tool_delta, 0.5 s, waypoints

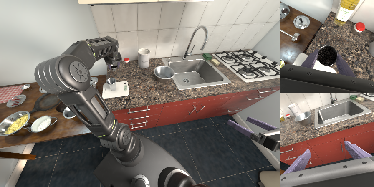R 517 468 183, -17 55 82, 98 6 17, 110. L -211 463 636, -20 87 45, 91 -1 42, 57. Camera 632, 0 79 61, 100 0 0

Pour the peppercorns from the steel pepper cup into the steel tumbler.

R500500499500500500500 L431474470502491467490
